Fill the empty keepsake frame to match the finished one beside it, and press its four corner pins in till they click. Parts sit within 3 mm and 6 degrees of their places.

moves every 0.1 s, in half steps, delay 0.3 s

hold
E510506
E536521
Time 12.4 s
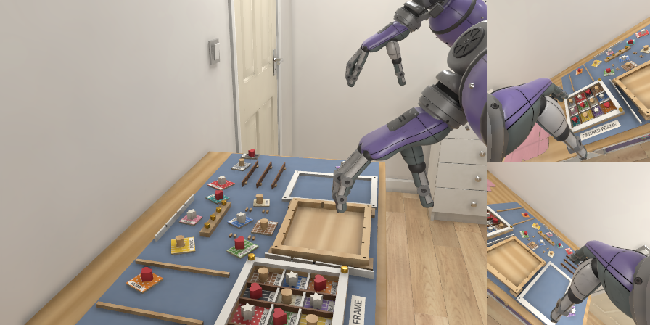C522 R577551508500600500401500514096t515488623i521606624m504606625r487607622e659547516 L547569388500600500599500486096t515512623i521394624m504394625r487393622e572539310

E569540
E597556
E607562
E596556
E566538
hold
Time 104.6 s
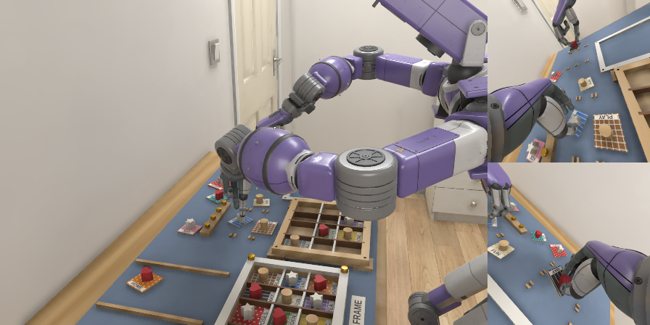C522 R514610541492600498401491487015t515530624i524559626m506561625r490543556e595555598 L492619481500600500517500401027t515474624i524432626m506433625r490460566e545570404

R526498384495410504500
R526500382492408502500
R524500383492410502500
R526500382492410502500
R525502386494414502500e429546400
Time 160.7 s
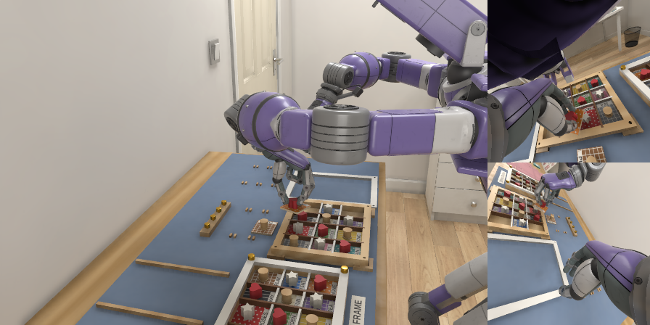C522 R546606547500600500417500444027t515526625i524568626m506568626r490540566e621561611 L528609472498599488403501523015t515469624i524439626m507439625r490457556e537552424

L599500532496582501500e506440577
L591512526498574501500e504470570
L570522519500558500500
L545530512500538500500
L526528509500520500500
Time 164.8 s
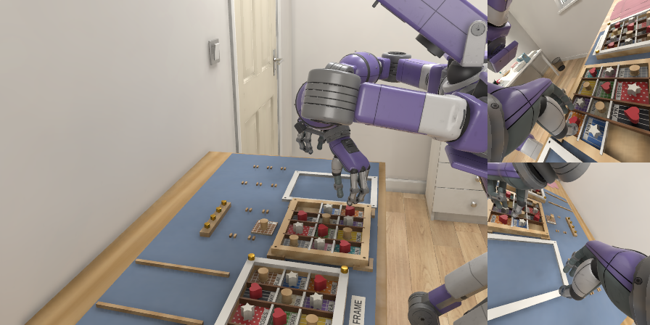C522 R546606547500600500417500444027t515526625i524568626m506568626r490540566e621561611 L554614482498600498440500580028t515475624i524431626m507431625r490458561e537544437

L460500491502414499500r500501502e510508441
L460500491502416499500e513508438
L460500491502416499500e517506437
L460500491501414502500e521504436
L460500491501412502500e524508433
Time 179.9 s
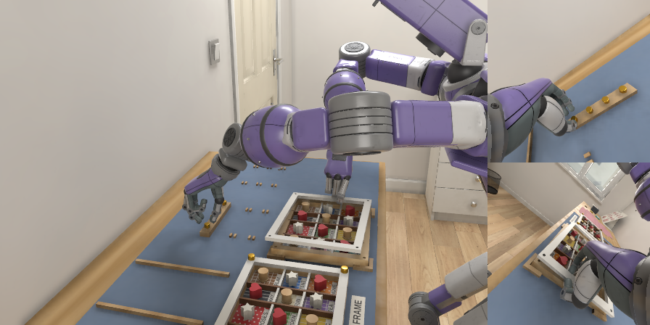C522 R554624492492599494473492404005t519533606i518559609m507545562r490543556e581551585 L472620471500600500596500472018t515469624i523435625m506436625r490460566e543549410

R500506500 L500510500
L500508500
R500504500
R500500500 L500498500
hold
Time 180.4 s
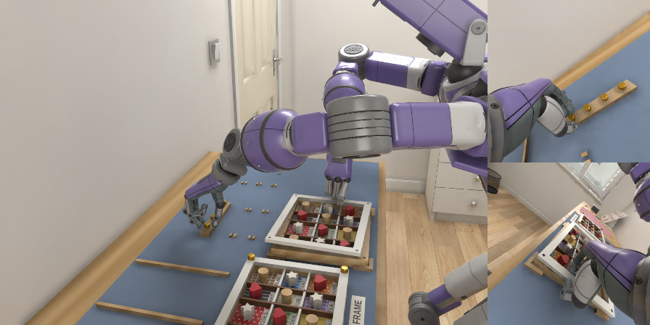C522 R554626492492599494473492404005t519533606i518559609m507545562r490543556e581552585 L472623471500600500596500472020t515471624i523436625m506436625r490460567e542550410

Rt501514494i504484489
hold
hold
hold
R500498500
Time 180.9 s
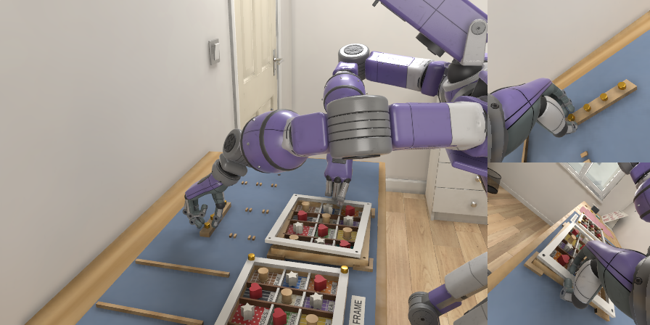C522 R554626492492599494473492404005t519533606i518559608m507545562r490543556e581552585 L472623471500600500596500472020t515471624i523436625m506435625r490460567e542550410

R500496500
R498496501500496500500
R498496501500494500500
R498498499500492500500
R500500500498492501500
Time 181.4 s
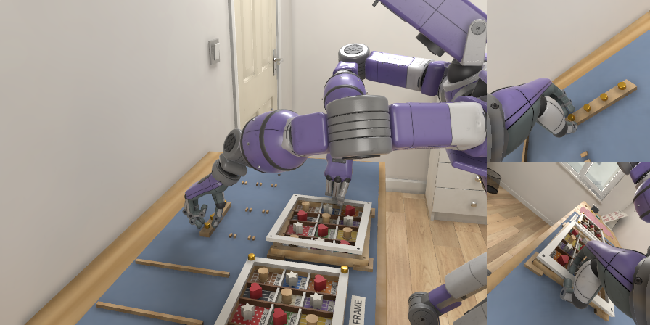C522 R554625492492600494474492404005t519533607i518559608m507545562r490543556e581552585 L472623471500600500596500472020t515471624i523436625m506435625r490460567e542550410

R500500500498494501500
hold
hold
hold
R500500500504500501500
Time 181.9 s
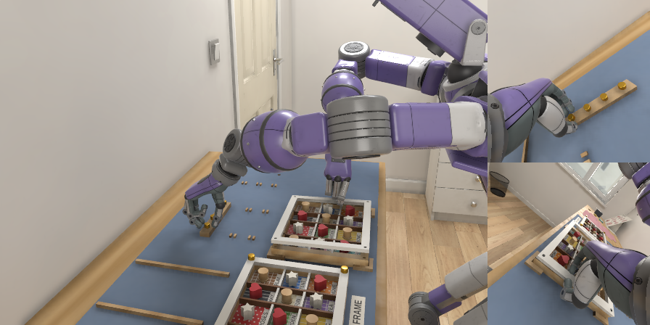C522 R554625492493599493479491403005t519533607i518559608m507545562r490543556e581550585 L472623471500600500596500472020t515471624i523436625m506435625r490460567e542550410

R500500500506500500500
R499500498506502500500
R500502500506502500500
R502502499
R500504500t500514493i504484488
hold
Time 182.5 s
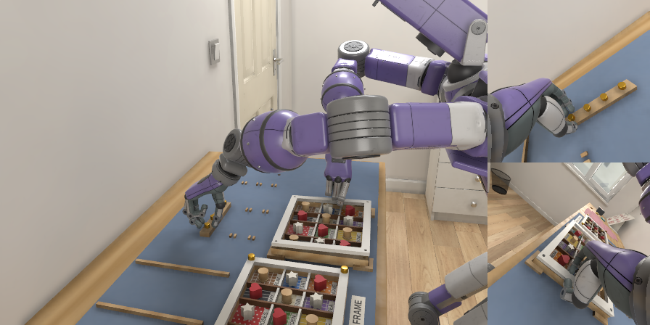C522 R554625492493600497479495402005t519533607i518559608m507545562r490543556e580549583 L472623471500600500596500472020t515471624i523436625m506435625r490460567e542550410

hold
hold
hold
R500500500500502500500
R500500500500504500500
R502500499500504500500
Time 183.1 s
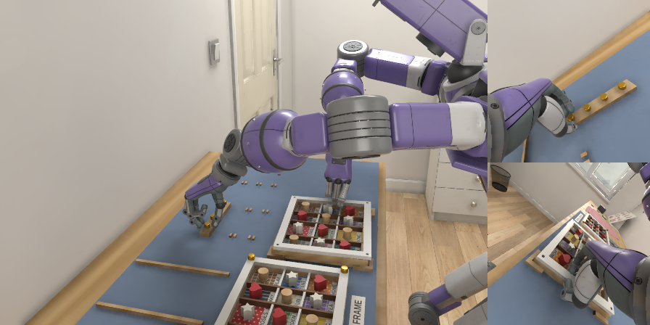C522 R554626492492600498479497402005t518533607i518559608m507545562r490543556e579549583 L472623471500600500596500472020t515471624i523436625m506435625r490460567e542550410

hold
hold
hold
R500498500496500501500
R500498500492500502500
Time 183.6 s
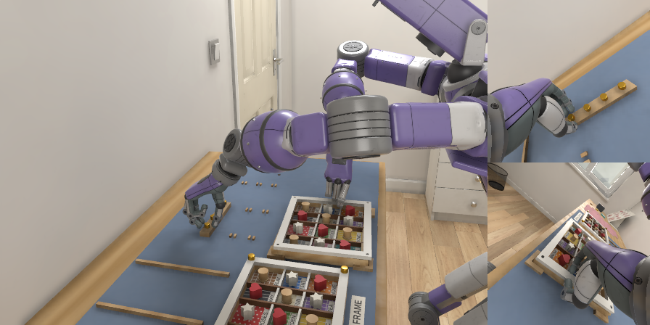C522 R554626492493600499476497403005t518533607i518559608m507545562r490543556e579550583 L472623471500600500596500472020t515471624i523436625m506435625r490460567e542550410

hold
hold
hold
hold
R501498502500504500500
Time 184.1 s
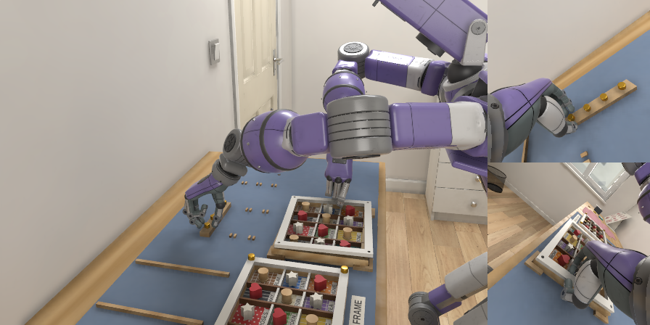C522 R554625492492600495477494403005t518533607i518559608m507545562r490543556e580551584 L472623471500600500596500472020t515471624i523436625m506435625r490460567e542550410

R500498500498508501500
hold
R500500500
R500500500502500499500
hold
R500502500504500499500
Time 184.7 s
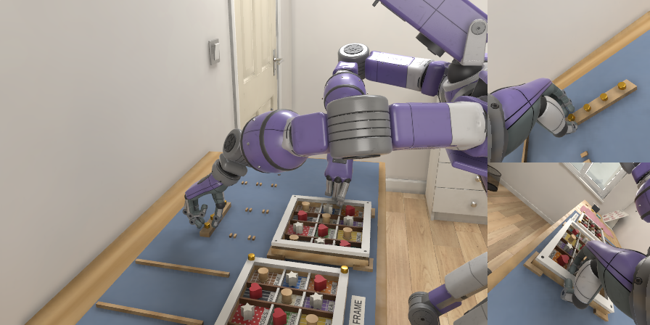C522 R554625492491600495473493404005t518533607i518559608m507545562r490543556e581552585 L472623471500600500596500472020t515471624i523436625m506435625r490460567e542550410

hold
hold
hold
L500502500
hold
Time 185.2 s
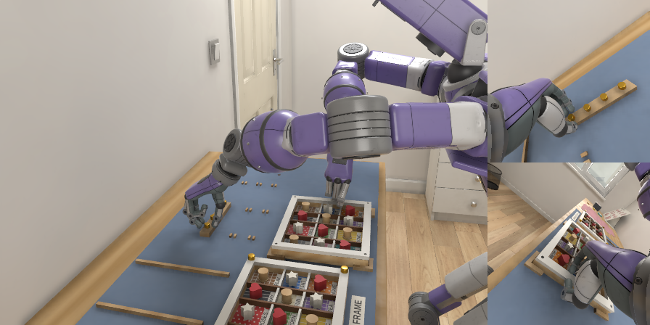C522 R554626492492600497473495404005t518533607i518559608m507545562r490543556e580551584 L472623471500600500596500472020t515471624i523436625m506435625r490460567e542550410

L500504500502502499500
hold
hold
hold
R500500500502500499500t500507497i502491494 L500500500500498500500t500496500i500504500m500504500
Rt500499500i500499500
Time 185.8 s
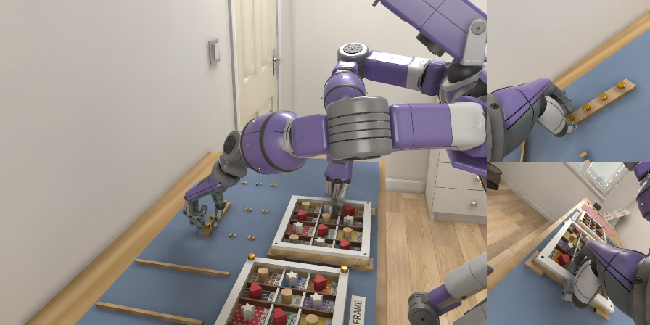C522 R554626492492600497473495404005t518533607i518559608m507545562r490543556e580551584 L472623471500600501596500471020t515471624i523436625m506435625r490460567e542550410

Ri500501500 Lt500496500i500504500m500504500
Rt500498500i500502500 Lt500496500i500504500m500504500
R500498500t500498500i500503500 Li500504500m500504500
Rt500497500i499503500 Lt500496500i500504500m500504500
R500496500t500496500i499505500m500499504r500498504 Lt500501500i500505500m500500501
R500492500t500498500i500503499m500499506r500499505 Lt500496499i500501500m500501500r500500499
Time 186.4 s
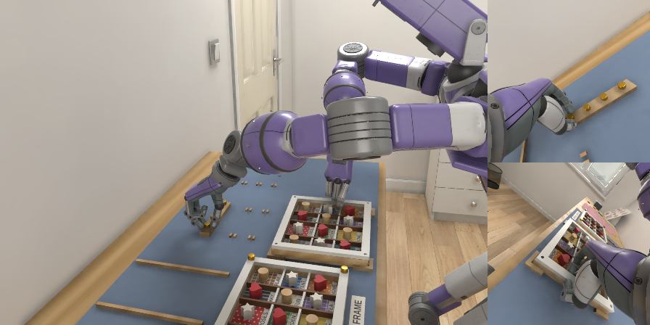C522 R554626492492600498473496404007t517531607i518561609m507545562r490543556e580551583 L472623471500600501596500472010t515466624i523441625m506441625r490460567e542550410

R500482500i500502499m500500507r500499505e504480501 L500500500t501490497i499502499m500504498r500500497
R500472500t500501500m500500506r500499505e504474499 Lt501489496i499502498
R500456500m500500506r500499504e508466498 L499494498t501491497i499504498r500500497
R498442499501500498500r500499504e510458499 L498488501t501490497i499506498m499506497r500500497
R500452500502500491500e510464499 L502490499r500500497
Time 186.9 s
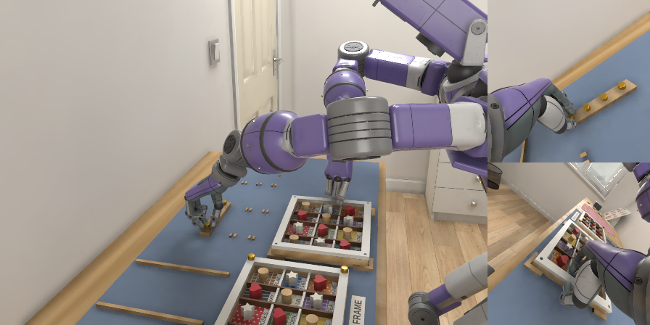C522 R554623492492600498473496404013t517528607i518566608m507544569r490542561e580548583 L472623471500600501596500472006t515464624i523443626m506442625r490460565e542550410

R498458499501500489500 L500474500r500500497
R498476499501500489500 L500472500r500500497
R500490500502500493500 L500470500500502500500
L508464493500508500500m500506498r500499497
R500500500 L523458485500516500500
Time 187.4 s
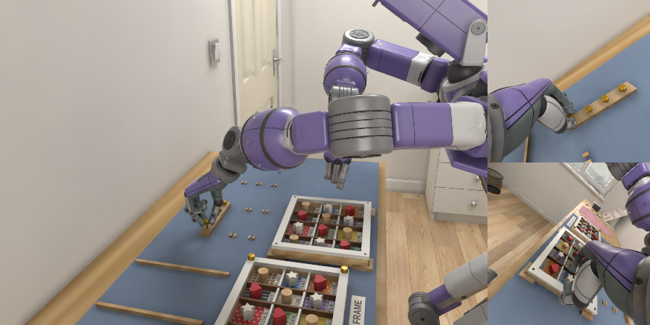C522 R554611492498600499473499404012t517528607i517566608m507544574r490540566e582540583 L472619471500600501596500472005t515463624i524443625m506443625r490460560e543548409

L545470470500532500500
L568486455500548500500t501489497i499506498r500499499e550504421
L587496441500562500500m500506497e566514406
L597500434500568500500t501487496i499507498m500507497r500498499
L601502433500572500500
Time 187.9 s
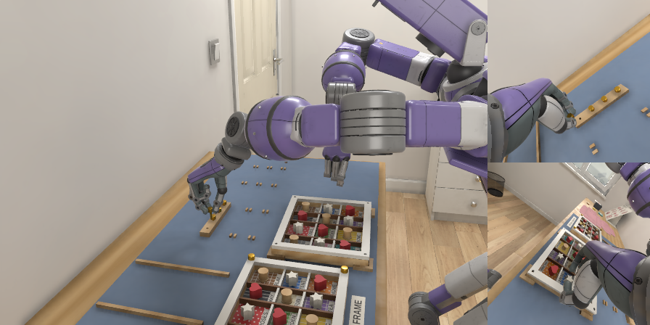C522 R554611492500600500473500404012t517528607i517566608m507544574r490540566e582540583 L479611467500600500590500457005t515464624i524443625m506443625r490459557e550547398

L600504435499572498500
L586504444501562498500
L566506456501548498500
L545512470499532498500
L525518484499518498500
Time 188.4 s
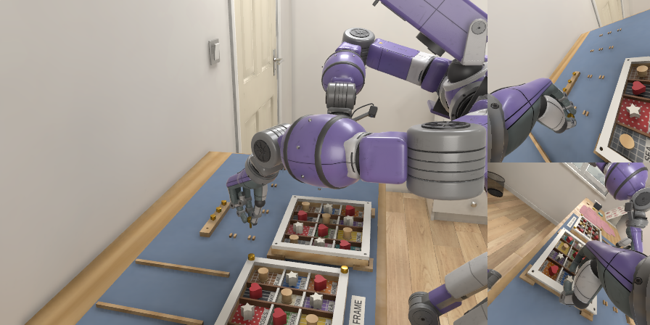C522 R554611492500600500473500404012t517528607i517566608m507544574r490540566e582540583 L503611451499600500551500414005t515463624i524444625m506443625r490456555e568555378

L511514495499508498500
hold
L500500500
hold
L500502500
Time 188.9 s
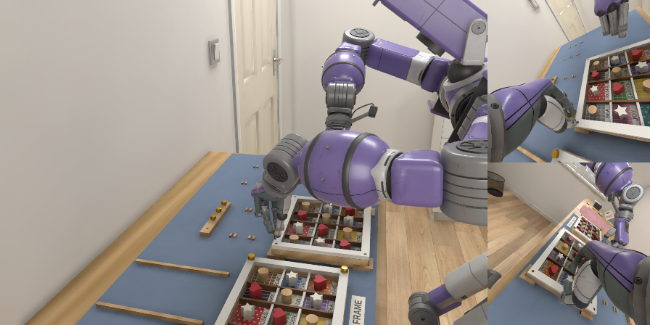C522 R554611492500600500473500404012t517528607i517566608m507544574r490540566e582540583 L511614446500600500532500405005t515463624i524444625m506443625r490456555e573558375

L499506498
L501508498499502498500
L501508498
L501506498
L499506498
L500504500
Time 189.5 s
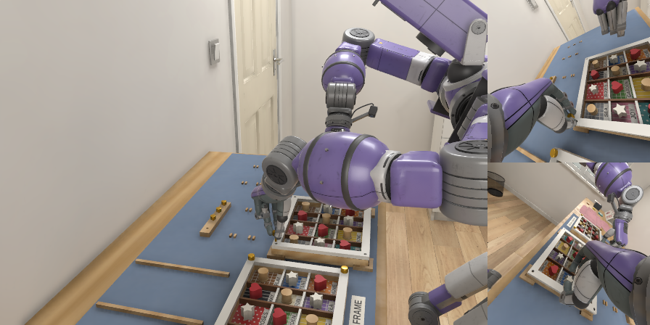C522 R554611492500600500473500404012t517528607i517566608m507544574r490540566e582540583 L511615445501600500531500405005t515463624i524444625m506443625r490456555e572558375

L500504500
L500504500
L500504500
L500504500
L500506500
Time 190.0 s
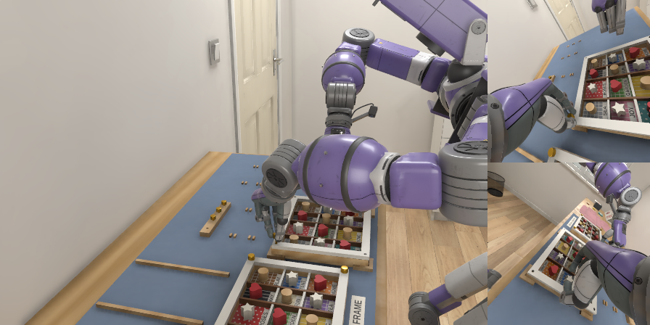C522 R554611492500600500473500404012t517528607i517566608m507544574r490540566e582540583 L511617445501600500531500405005t515463624i524444625m506443625r490456555e572558375

L500508500
L500508500
L500500500
L500498500
hold
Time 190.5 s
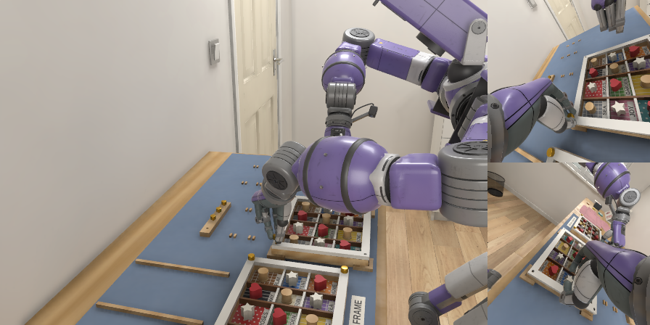C522 R554611492500600500473500404012t517528607i517566608m507544574r490540566e582540583 L511617445501600500531500405005t515463624i524444625m506443625r490456555e572558375

hold
hold
hold
Lt502481493i497510496m499510495
L498500501499500502500t503474489i497513494m499513493
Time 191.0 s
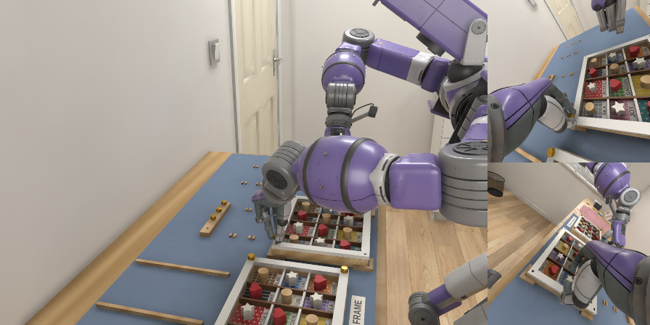C522 R554611492500600500473500404012t517528607i517566608m507544574r490540566e582540583 L511617445501600500531500405005t515464624i524444625m506443625r490456555e572558375

L496502501
L498506501t503473488i497514494m499514493
L500510500
L500512500
L500516500
L500520500
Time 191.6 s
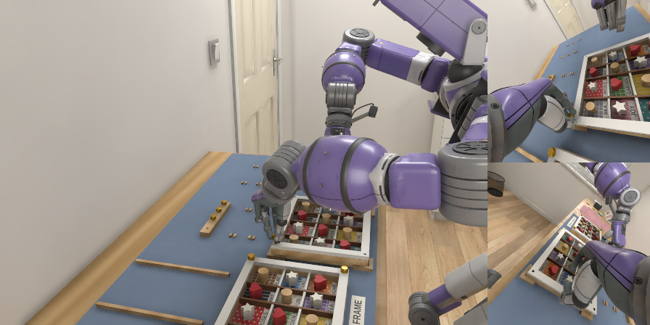C522 R554611492500600500473500404012t517528607i517566608m507544574r490540566e582540583 L511617445500600500531500405003t516462624i524445625m505444625r490456555e572558375

L500520500
L500518500
L499522498
L499526498
L498502501
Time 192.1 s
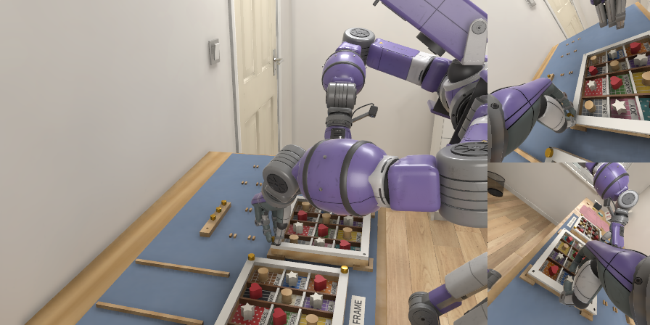C522 R554611492499600500473500404012t517528607i517566608m507544574r490540566e582540583 L511619445500600500532500405002t516462624i524445625m505444625r490456555e572559375

hold
L498502501
hold
hold
hold
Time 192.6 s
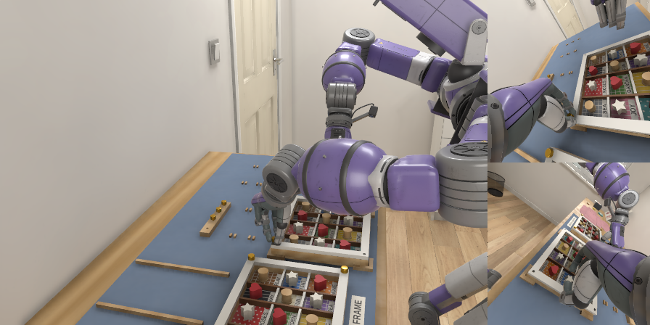C522 R554611492500600500473500404012t517528607i517566608m507544574r490540566e582540583 L511619446500600500531499405002t516462624i524445625m505444625r490456555e572559376

L499504498500498500500t501482493i498508497m500508496
Lt500496499i500502499m500502499
L500502500t500501500i500499500m500499500
Lt500502500i500499500m500499500
L500500500t500502500i499498500m500499500
Lt500502500i500498500m500498500
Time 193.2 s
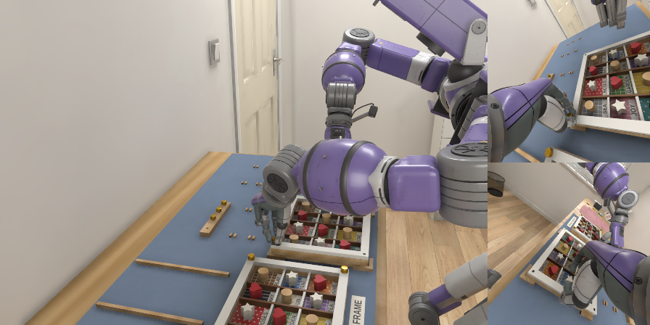C522 R554611492500600500473500404012t517528607i517566608m507544574r490540566e582540583 L511619445500600500532500405006t516464624i524443625m504443626r490456555e572559375

L500490500t500506500i500494500m500493500r500501502
L500482500t499505500i500493500m501493500r500501505
L500474500t499504500i500495500m502496500r500501505
L500472500r500501505
L500476500r500501505
L498486501r500501504
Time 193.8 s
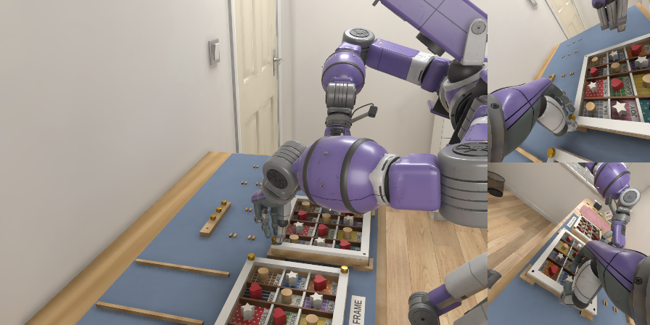C522 R554611492500600500473500404012t517528607i517566608m507544574r490540566e582540583 L511616445500600500532500405019t516470624i524436625m505435626r490458560e572559375

L490494509500494500500r500501503
L479496521500484500500
L458500541500468500500
L438500560500452500500
L419502578500438500500e427466563
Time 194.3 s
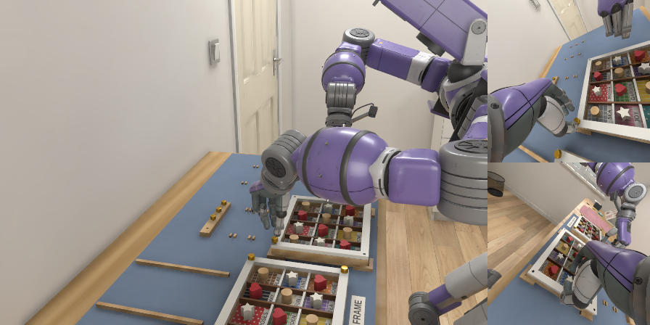C522 R554611492500600500473500404012t517528607i517566608m507544574r490540566e582540583 L509612447500600500537500407020t515470624i524435625m506436626r490459565e571557376

L409500587500430500500e416460583
L406500592500428500500e413464601
L409502589501430502500e419476609
L421512579501438504500e433482607
L436522565501450504500
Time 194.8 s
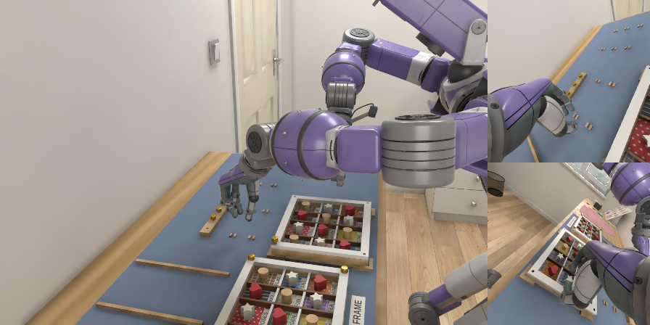C522 R554611492500600500473500404012t517528607i517566608m507544574r490540566e582540583 L489613466502600499579498438020t515470624i524435625m506436626r490459566e553550393

L459528539501468502500
L476526519501482502500
L492518507
hold
L500500500
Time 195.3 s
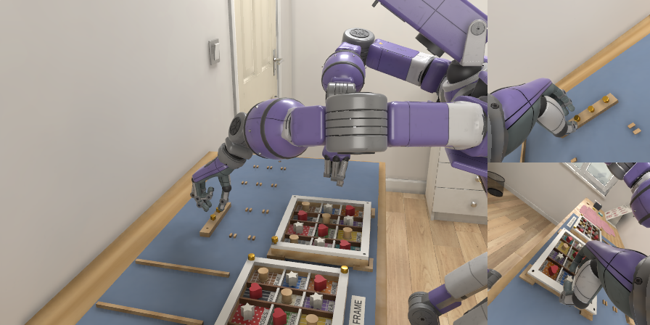C522 R554611492500600500473500404012t517528607i517566608m507544574r490540566e582540583 L475618480501600501596499471020t515470624i524435625m506436626r490459566e541549413

hold
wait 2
L500502500
L501506502498498501500
L501508502
L501510502
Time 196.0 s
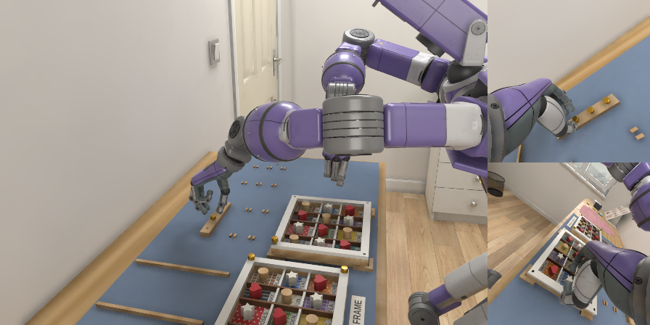C522 R554611492500600500473500404012t517528607i517566608m507544574r490540566e582540583 L475619480500600501596500472020t515470624i524435625m506436626r490459566e541550414

L500510500
L500510500
L500510500
L501510502
L501510502
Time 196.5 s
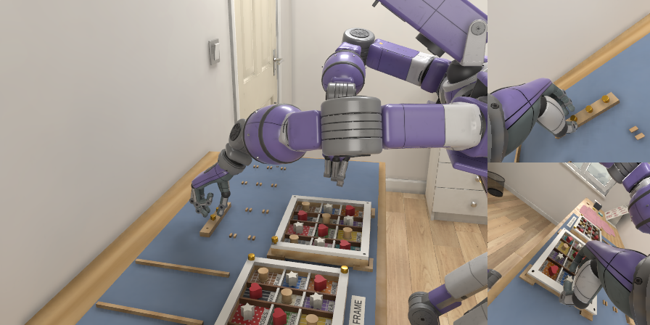C522 R554611492500600500473500404012t517528607i517566608m507544574r490540566e582540583 L475621480500600500596500473020t515470624i524435625m506436626r490459566e540551414

L500508500
L500506500
hold
L500502500
hold
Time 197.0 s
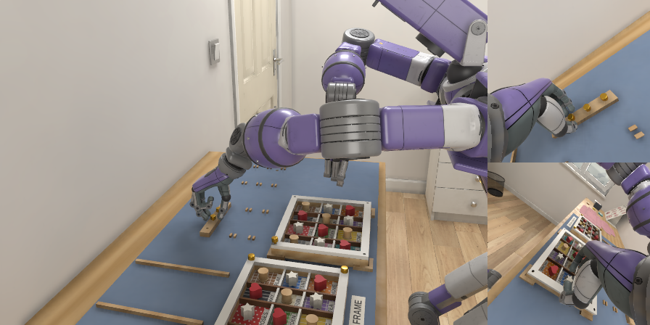C522 R554611492500600500473500404012t517528607i517566608m507544574r490540566e582540583 L475623481500600500596500473020t515470624i524435625m506436626r490459566e540552415

hold
Rt500499501i500501502m500500501
Rt501493509i499509511m499501512
Rt501479516i500524517m498513534
Rt500469515i503533513m499544547
Rt498469507i506527504m501557536
Ri506514499m502547515
Rt498491498i504505499m501524501
